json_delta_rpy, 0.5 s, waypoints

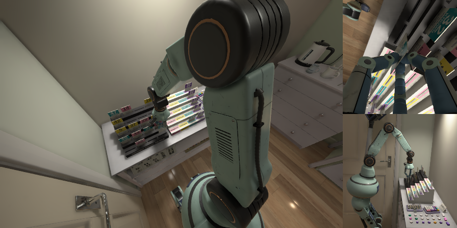R 392 41 950, 1 0 -100, 100 0 1, 0, tips 0 -9 146, 6 4 145, -7 4 145. Base. Head -29 52. Camera 38 174 1525, 54 -30 -79, -48 -88 0

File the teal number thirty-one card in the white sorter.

{"arm": {"position": {"x": 21.0, "y": -106.6, "z": 34.7}, "rotation": {"roll": -0.3, "pitch": 0.7, "yaw": 0.0}, "thumb": {"thumb_x": 0.0, "thumb_y": 8.0, "thumb_z": -4.0}, "index": {"index_x": -6.0, "index_y": -6.0, "index_z": -4.0}, "middle": {"middle_x": 6.7, "middle_y": -5.1, "middle_z": -4.4}}, "base": {"forward": 0.2, "left": 0.4, "turn_left": 0.0}, "head": {"pan": 0.1, "tilt": 0.0}}
